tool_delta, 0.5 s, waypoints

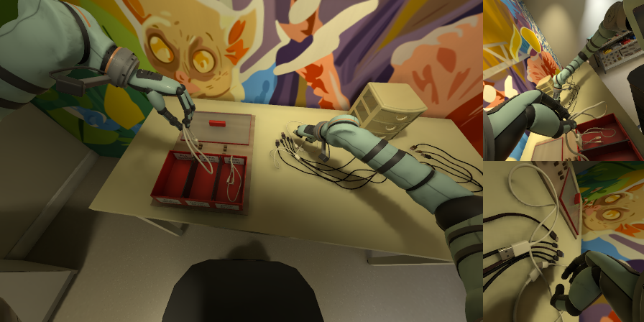R 246 498 432, 29 88 37, -78 0 62, 5, tips 14 27 90, 15 51 91, 5 37 61. L -128 250 260, 19 96 -22, -96 14 -25, 0, tips 18 -33 104, 18 -46 105, 3 -42 102. Base. Head 2 44. Camera 532, -1 84 55, 100 1 0

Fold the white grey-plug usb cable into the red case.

R499499500500500500502t500499501i499502501m500500500 L500500500t500497499i500505499m500500500 B500500500 E499499
